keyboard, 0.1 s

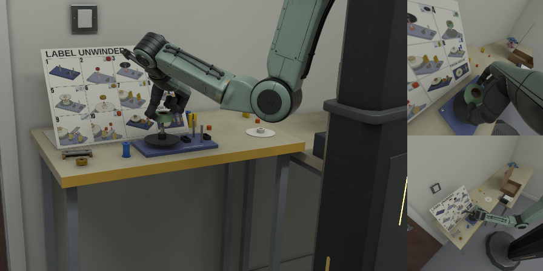R -103 424 1482, -22 96 20, 68 0 73, 33, tips 20 21 134, 21 92 137, 8 54 76, -14 51 68. Base. Camera 1372, 1 31 95, 100 -4 0

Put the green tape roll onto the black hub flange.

> f1 x15
